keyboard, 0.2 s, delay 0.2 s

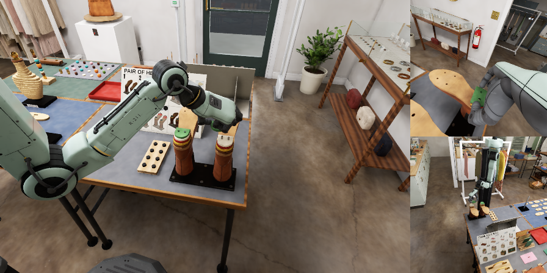R 47 443 576, 1 94 35, 100 1 -6, 27, tips 22 25 130, 23 87 131, 8 54 76, -13 52 67. Base. Camera 714, 0 65 76, 100 -1 0

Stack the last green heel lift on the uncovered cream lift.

> d4 f8 s2 e1 x15
